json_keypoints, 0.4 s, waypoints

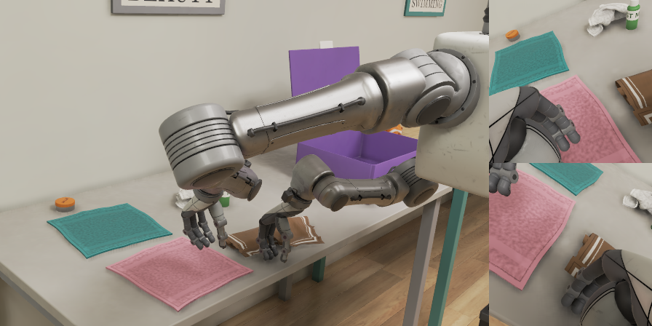R 435 138 28, -25 12 -96, 97 0 -25, 32, tips 15 26 134, 25 75 135, 7 75 135, -11 75 131. L 487 298 96, -24 -27 -93, -97 0 25, 32, tips 15 -26 134, 25 -75 135, 7 -74 135, -11 -75 131. Base. Camera -357 1099 667, 66 -69 -31, -71 -71 7
{"right": {"points": [463.9, 123.0, 142.9, 409.1, 137.8, 34.0, 459.9, 137.7, 21.0], "thumb": [14.6, 26.2, 134.2], "index": [24.7, 74.5, 135.0], "middle": [6.9, 75.1, 135.5], "ring": [-11.1, 75.3, 131.2]}, "left": {"points": [515.4, 329.8, 207.6, 461.7, 297.8, 101.9, 512.0, 297.5, 89.2], "thumb": [14.6, -26.4, 134.1], "index": [25.1, -74.6, 135.4], "middle": [6.9, -74.4, 135.2], "ring": [-11.2, -75.4, 131.2]}, "base": [0.0, 0.0, 0.000]}

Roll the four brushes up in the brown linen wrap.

{"right": {"points": [456.8, 113.9, 167.8, 401.9, 131.6, 59.3, 452.6, 131.4, 46.3], "thumb": [15.0, 26.8, 134.2], "index": [24.7, 74.1, 135.0], "middle": [6.9, 75.6, 135.6], "ring": [-11.0, 75.4, 131.1]}, "left": {"points": [520.0, 325.0, 207.4, 466.2, 293.1, 101.7, 516.6, 292.9, 88.9], "thumb": [14.9, -26.1, 134.2], "index": [25.0, -74.1, 135.4], "middle": [6.9, -73.8, 135.1], "ring": [-11.1, -75.3, 131.2]}, "base": [0.0, 0.1, 0.000]}
